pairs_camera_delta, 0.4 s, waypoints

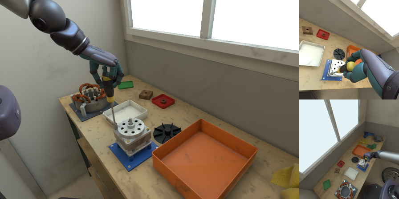R -136 -53 555, 2 85 53, 95 -19 26, 23, tips 15 26 124, 24 64 125, 6 64 125, -10 43 56, -22 42 51. Base. Camera 1360, -5 -86 -51

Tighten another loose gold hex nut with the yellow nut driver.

position x=-3 y=-2 z=+5 rotation rx=-1.7 ry=-1.7 rz=-2.0 grip=-14 thumb thumb_x=+2 thumb_y=+24 thumb_z=-7 index index_x=-2 index_y=-11 index_z=-3 middle middle_x=-1 middle_y=-13 middle_z=-6 ring ring_x=+0 ring_y=+0 ring_z=+0 little little_x=+1 little_y=-1 little_z=+1 | base forward=+0 left=-1 turn_left=+0.0
